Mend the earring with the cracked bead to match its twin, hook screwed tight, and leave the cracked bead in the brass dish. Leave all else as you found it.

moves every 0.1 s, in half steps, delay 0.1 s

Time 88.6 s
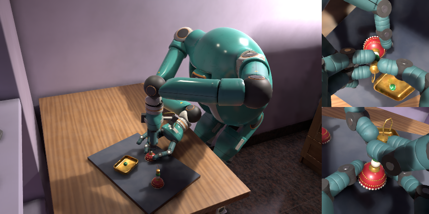C530 R501661446432534435427479565046t500475646i512557646m488520648e506646550 L502652445500600500502500400004t500511629i512492630m488489631e574586425

Li500499500
L498500500
L498502500500500498500
L500504500t500497499i500501500
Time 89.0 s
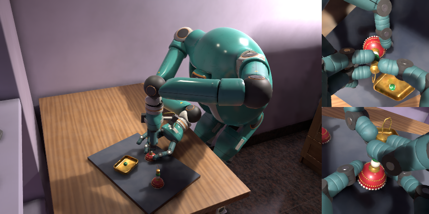C530 R501661446432534435427479565046t500475646i512557646m488520648e506646550 L502653445500600500502500400004t500512629i512491630m488489631e574586425

L500504500m500505497
L500504500i500501499
hold
hold
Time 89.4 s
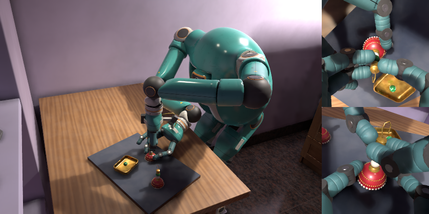C530 R501661446432534435427479565046t500475646i512557646m488520648e506646550 L502653445500600500502500400004t500511630i512492629m488489631e573586425

hold
Li500500501
L500500502
hold
L500502502
L500504500t500498499m500504498
L500504500i500499500
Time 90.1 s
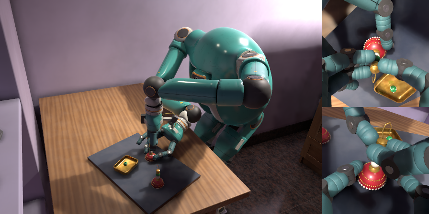C530 R501661446432534435427479565046t500475646i512557646m488520648e506646550 L502653446500600500502500400004t500511630i512492630m488489631e573586425

L500504500
L500504500
L500504500
L500504500
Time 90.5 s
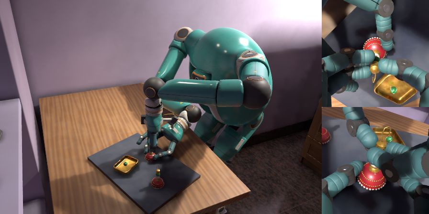C530 R501661446432534435427479565046t500475646i512557646m488520648e506646550 L502654446500600500502500400004t500512630i512491630m488489631e573587425

hold
R500500500 L500500500i500501500
Lm500504498
hold
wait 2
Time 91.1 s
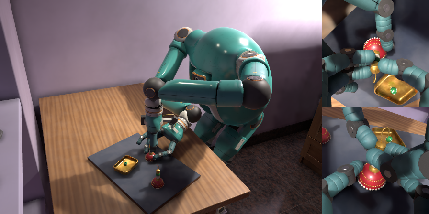C530 R501661446432534435427479565046t500475646i512557646m488520648e506646550 L502655446500600500502500400004t500512630i512492630m488489631e573587425

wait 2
L500500500500508500500
L500500498500546500500i500499500
L499500496500586500500
L497500494500602500500
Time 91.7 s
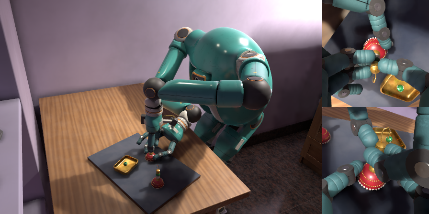C530 R501661446432534435427479565046t500475646i512557646m488520648e506646550 L502654445500600500479500402004t500512630i512492630m488489631e573587425

L495500495500608500500
Rt500499500m500500499 L495500497500608500500e500500500
Rt500498500m500502499 L495500497500608500500i500501500
Rm500503499 L495500497498608500500
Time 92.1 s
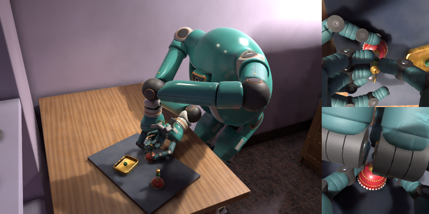C530 R501661446432534435427479565047t500475646i512557646m488520648e506646550 L501655444501600501415501447004t500512630i512491630m488489631e573588425

Rt500499499m500502499 L494500499498608500500
Rm500499499 L494500501500608500500
Rt500501500m500498500 L494500501500604500500e498502500
Rm500498500 L498502500500566500500i500499500
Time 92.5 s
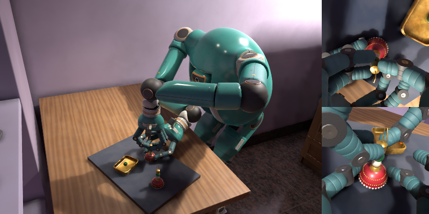C530 R501661446432534435427479565049t500473645i512557646m488522646e506647550 L500654444500600500403500525004t500512630i512492630m488489631e572590425

Rm500497500 L500500500500524500500
Rm500496500
Rm500495500
Rm500495500
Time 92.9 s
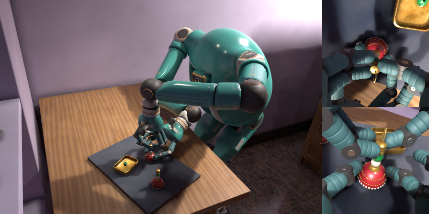C530 R501661446432534435427479565047t500474645i512557646m488520647e506647550 L500654444500600500410500544004t500512630i512491630m488489631e571589425

Li500501499
Rm500497499 Li500501500
Rm500499499 Lt500499500i500500501m500502499
Rt500499500m500501500 Lt500501500i500499500m500499500
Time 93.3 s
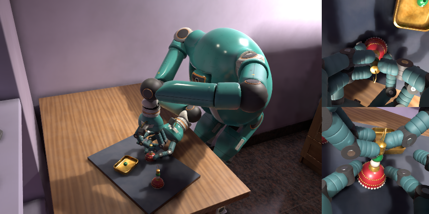C530 R501660446432534435427479565047t500474646i512557646m488519647e506647550 L500654444500600500410500543004t500512630i512492630m488489631e571589425

Rt500498500i500502500m500502500 Lt500502500i500497500m500498500
Rt500496500i500504500m500504500 Lt500504500i500496500m500497500
Rt500495500i500505500m500505500 Lt500505500i500495500m500496500
Rt500489500i500503500m500512500 Lt500505500i500494501m500495500
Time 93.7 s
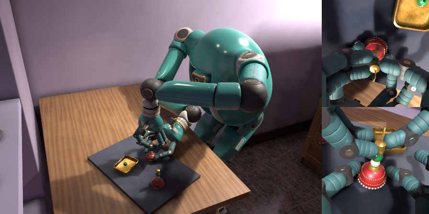C530 R501661446432534435427479565053t500471646i512560646m488522647e506647550 L500654444500600500410500543010t500515630i512489630m488487631e571589425

Ri500499500m500515499
Ri500496500
Ri500494500 Li500498500
Ri500493500
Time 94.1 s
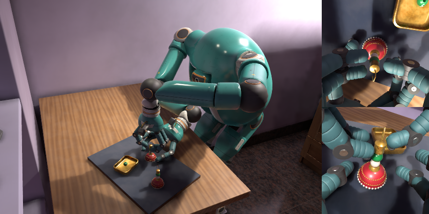C530 R501661446432534435427479565069t500462646i512559646m488536647e506647550 L500654444500600500410500543018t500519630i512484631m488482631e571589425

Ri500493500m500501500
Ri500493500
Ri500493500
Ri500493500
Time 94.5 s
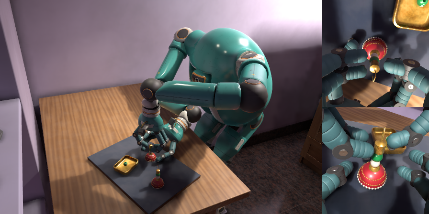C530 R501661446432534435427479565066t500461646i512550646m488538646e506647550 L500654444500600500410500543019t500519630i512483631m488482631e571589425

Ri500493500
Ri500493500
Ri500493500
hold
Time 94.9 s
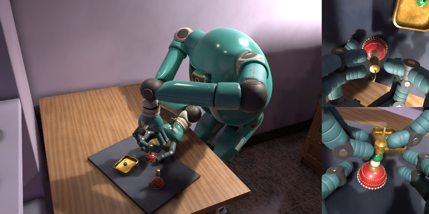C530 R501661446432534435427479565062t500461646i512542646m488538646e506647550 L500654444500600500410500543019t500519630i512483631m488482631e571589425

hold
R498502500i500498500
R496504501
hold
hold
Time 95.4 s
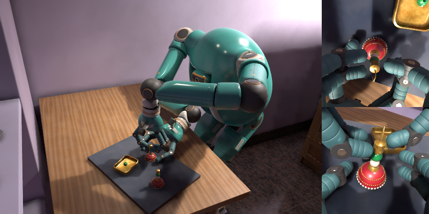C530 R501661446432534435427479565060t500461646i512538646m488538646e506647550 L500654444500600500410500543019t500519630i512483631m488482631e571589425

hold
Rt500509500i500509500m500494501
Rm500495501
Rt500509500i500509500m500494501
Rt500507500i500509500m500494500
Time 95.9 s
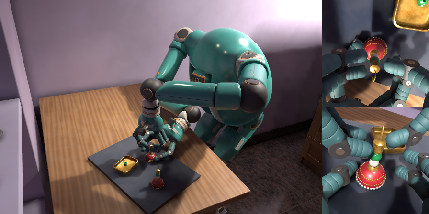C530 R500661446432534435427479565054t500468646i512545647m488533647e506647550 L500654444500600500410500543019t500519630i512483631m488482631e571589425

Ri500508500m500493500
Ri500507500m500493500
Ri500506500m500493500
Rm500493499
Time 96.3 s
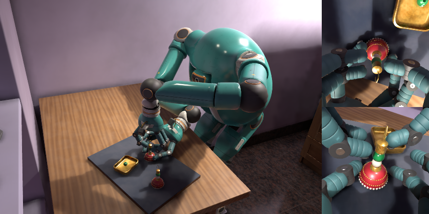C530 R501661446432534435427479565049t500474646i512554647m488526647e506647550 L500654444500600500410500543019t500519630i512483631m488482631e571589425

hold
Rm500496499
Rm500494499
Rt500501499m500493499
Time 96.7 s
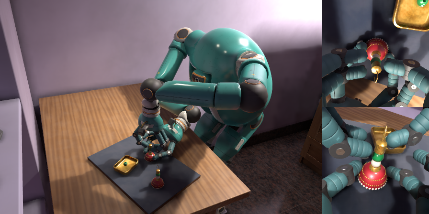C530 R501661446432534435427479565048t500474646i512557647m488521647e506647550 L500654444500600500410500543019t500519630i512483631m488482631e571589425

Rt500502499m500493499
Rt500503499
Rt500505499m500494498 L502500498500494500500
L504500497500460500500
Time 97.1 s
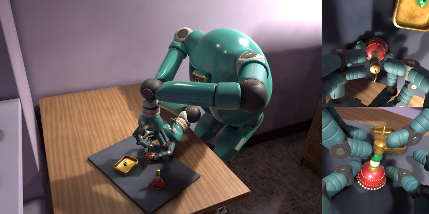C530 R501661446432534435427479565048t500473645i512557647m488519647e506647550 L500654444500600500410500543019t500519630i512483631m488482631e571589425

L504500499500422500500
L504500499500404500500
L506500499500400500500
L506500501500400500500e504494499
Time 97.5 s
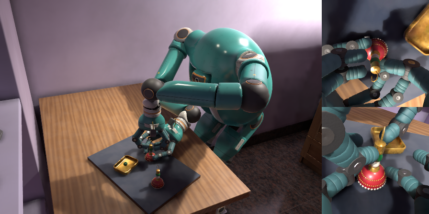C530 R501661446432534435427479565047t500474645i512557647m488519647e506647550 L500654444500600500401500487019t500519630i512483631m488482631e572589425

L505500503500400500500
L503500504500400500500
L503500504502400500500
L503500504502400500500e504494499
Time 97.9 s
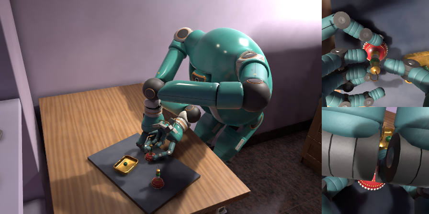C530 R501661446432534435427479565047t500474645i512557647m488519647e506647550 L501654444500600500436500423019t500519630i512483631m488482631e573589425

L503500504500400500500
L501500504500402500500
L499500504500400500500
L499500506500400500500e496490503
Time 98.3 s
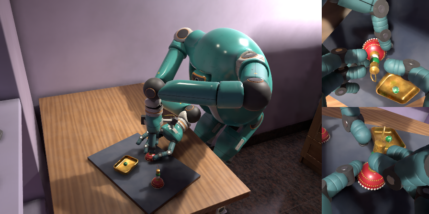C530 R501661446432534435427479565047t500474645i512557647m488519647e506647550 L502654445500600500506500400019t500519630i512483631m488482631e573588425

L499500506500400500500
L497500505500400500500
L498504502500408500500
L498500500500442500500
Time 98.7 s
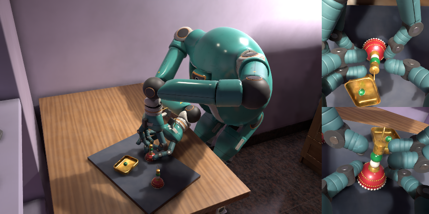C530 R501661446432534435427479565046t500475645i512557647m488519647e506646550 L502655446501600500572500430019t500519630i512483631m488482631e572587425

L498498500500478500500
hold
L500500500
Lt500495499i500504500m500505499
L500502500t500494499i500505500m500506499
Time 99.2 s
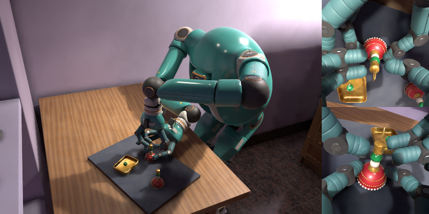C530 R501661446432534435427479565046t500475645i512557647m488519647e506646550 L501654447500600500583500444019t500519630i512483631m488482631e572587426

Lt500495500i500505500
Lt500497500i500505500m500505500
L500502498500508500500t500497500m500501500
L502502498500546500500t500501500i500500499
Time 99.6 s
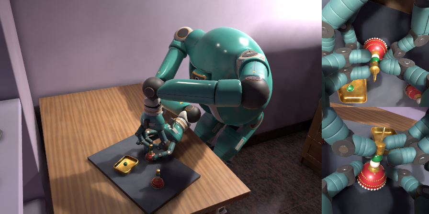C530 R501661446432534435427479565046t500475645i512557647m488519647e506646550 L501655447500600500583500444008t500513629i512488631m488488631e572587426

L503502495500588500500t500500499i500501499m500502499
L503500493500608500500
L501500494500610500500t500499498e500496500
L501500494500610500500i500501499m500502498
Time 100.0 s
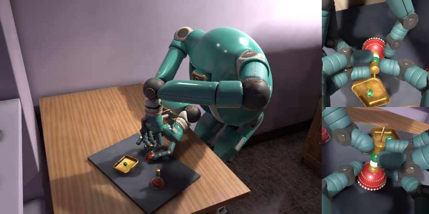C530 R501661446432534435427479565046t500475645i512557647m488519647e506646550 L502655446500600500542500409007t500513629i512490630m488488630e573588425

L501498494500612500500t500498499i500501499
Rt500499500m500501500 L499500492500612500500m500503499
Rm500502500 L497500494500612500500
Rt500499501m500502500 L495500497498610500500t500497499i500503500m500505499
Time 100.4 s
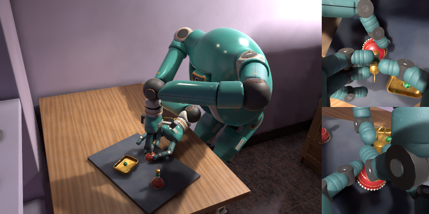C530 R501661446432534435427479565047t500474645i512557647m488519647e506647550 L502655445500600501460501408005t500512628i512491629m488488630e573588425

L495500497498610500500m500505498
Rt500500501 L495500497500610500500e498500500
Rt500501500m500499500 L493500497500612500500t500496499m500506498
Rt500502499 L496500499500590500500i500501500
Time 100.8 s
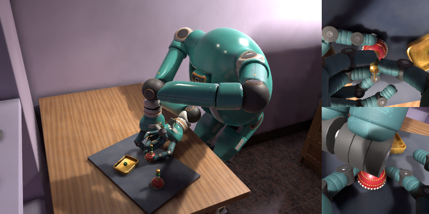C530 R501661446432534435427479565049t500473646i512557647m488521647e506647550 L501655444500600500406500467004t500512628i512493629m488489630e572589425

Rt500503499m500497500 L498502500500546500500
Rt500504498m500496500 Li500501500
Rt500504498m500495500 L500502500
R500500500m500496499 L500500500500500500500t500497499m500505498
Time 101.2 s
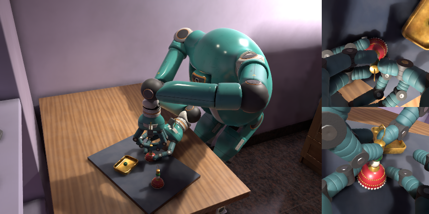C530 R501661446432534435427479565048t500474646i512557647m488520647e506647550 L500655444500600500400500508003t500511629i512494629m488489631e572590425

Rt500502500m500499500 Lt500499499m500502499
Rt500500501m500501500 Lt500501500i500499500m500499500
Rt500498501i500502500m500502500 Lt500502500i500498500m500498500
Rt500497500i500504500m500504499 Lt500503500i500496500m500497500
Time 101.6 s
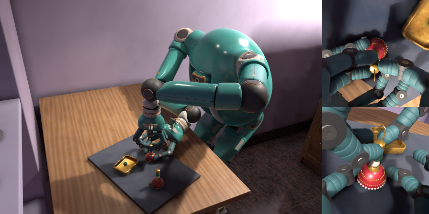C530 R501661446432534435427479565048t500474646i512557647m488520647e506647550 L500655444500600500400500508004t500512629i512494629m488488631e572590425

Rt500495500i500505500m500505500 Lt500504500i500495500m500496500
Rt500489500m500510500 Lt500505500i500492501m500495500
Ri500500499m500515500 Li500492501
Ri500497500 Lt500502500i500494501m500498499
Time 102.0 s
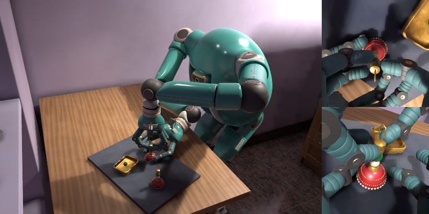C530 R501661446432534435427479565059t500468646i512562647m488526647e506647550 L500655444500600500400500508013t500517629i512489629m488484631e572590425

Ri500495500m500507499 Li500497501
Ri500494500
Ri500493500
Ri500493500
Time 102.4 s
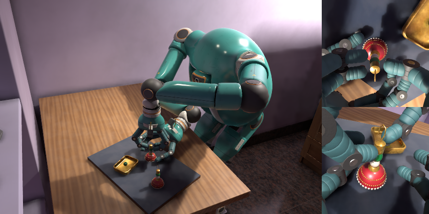C530 R501661446432534435427479565069t500461646i512557647m488537647e506647550 L500655444500600500400500508019t500519629i512483630m488482630e572590425

Ri500493500
Ri500493500
Ri500493500
Ri500493500
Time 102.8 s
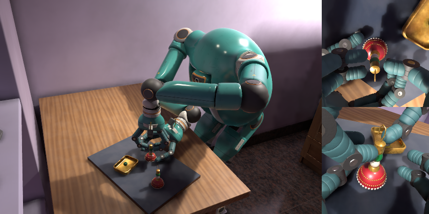C530 R501661446432534435427479565065t500461646i512548646m488538646e506647550 L500655444500600500400500508019t500519629i512483630m488482630e572590425

Ri500493500
Ri500493500
hold
hold
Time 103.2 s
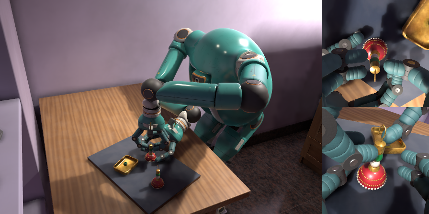C530 R501661446432534435427479565061t500461646i512540646m488538646e506647550 L500655444500600500400500508019t500519629i512483630m488482630e572590425

R498502500i500499500
hold
hold
hold
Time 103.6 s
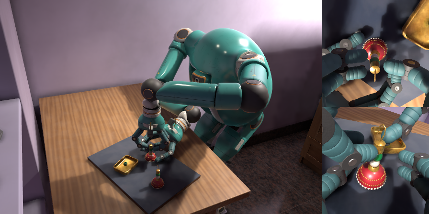C530 R500661446432534435427479565059t500461646i512538647m488538646e506647550 L500655444500600500400500508019t500519629i512483630m488482630e572590425

Rt500510499i500509500m500494500
Rt500510500m500495501
Rt500509500i500509500m500495501
Rt500506500i500509500m500495501
Ri500508500m500494500
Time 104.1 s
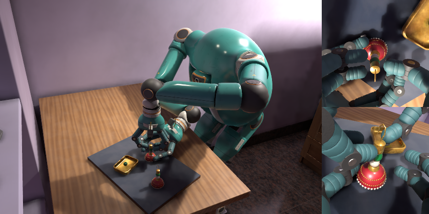C530 R500661446432534435427479565052t500471646i512547647m488533647e506647550 L500655444500600500400500508019t500519629i512483630m488482630e572590425

Ri500507500m500493500
Ri500506500m500493500
Rm500493500
Rm500494499
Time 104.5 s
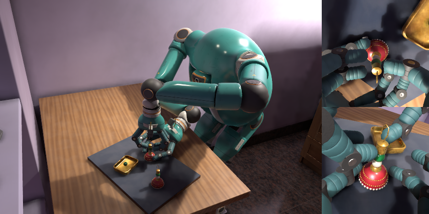C530 R500661446432534435427479565049t500474646i512556647m488525647e506647550 L500655444500600500400500508019t500519629i512483630m488482630e572590425

hold
Rt500501500m500494499
Rm500492498
Rt500502499m500492498
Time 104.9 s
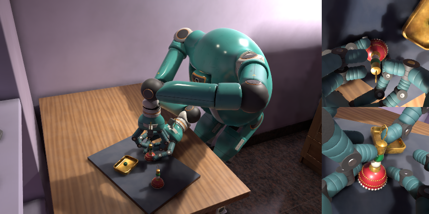C530 R500661446432534435427479565048t500473646i512557647m488521647e506647550 L500655444500600500400500508019t500519629i512483630m488482630e572590425

Rt500504499m500492498
Rt500505498 L500500500500494500500
Rt500506498 L502500502500458500500
L504500501500420500500
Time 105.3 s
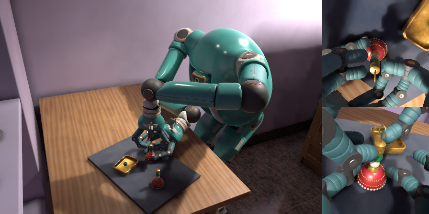C530 R500661446432534435427479565048t500474645i512557647m488520647e506647550 L500655444500600500400500502019t500519629i512483630m488482630e572590425

L506500501500404500500
L506500501500400500500
L504500501500400500500e504494499
L503500504502400500500
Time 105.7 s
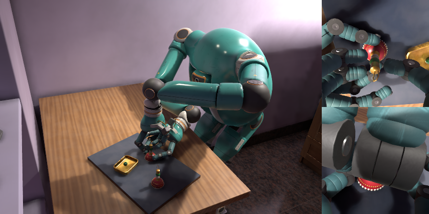C530 R500661446432534435427479565047t500474645i512557647m488520647e506647550 L501654444500600500423500436019t500519629i512483630m488482630e573590425

L503500506502400500500
L503500506500400500500
L501500504500400500500e496490503
L499500504500400500500
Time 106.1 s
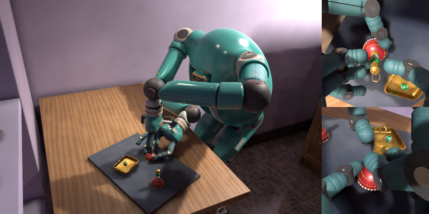C530 R500661446432534435427479565047t500474645i512557647m488520647e506647550 L502655445500600500487500401019t500519629i512483630m488482630e573589425

L497500505500400500500
L499504506502400500500
L497498505500400500500
L496500503500406500500
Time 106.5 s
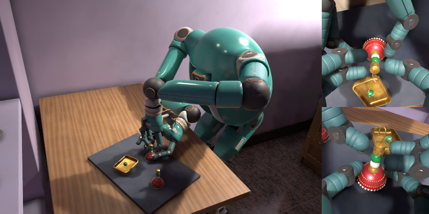C530 R500661446432534435427479565045t500475645i512557647m488519647e506647550 L502655446500600500558500419019t500519629i512483630m488482630e573588425

L498500502500442500500
L500500500500480500500
hold
hold
